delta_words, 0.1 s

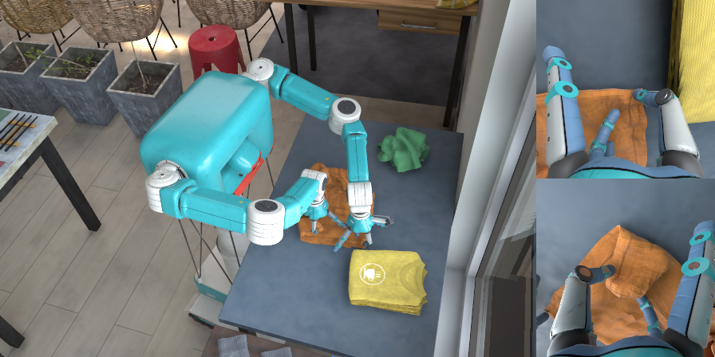R 5 1345 995, 1 100 0, 23 -1 97, 42, tips 0 -27 123, 96 0 108, 0 28 123, -91 0 113. L 141 1350 931, 4 100 -4, 43 -5 -90, 30, tips 0 22 123, 92 0 112, 0 -21 123, -95 0 109. Base. Camera 1369, -9 74 67, 99 12 0

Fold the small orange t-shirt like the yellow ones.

R up 1 open 1t500500500i500500500m500500500r497500497 L down 4 close 1t500499500i504500496m500500500r498500499
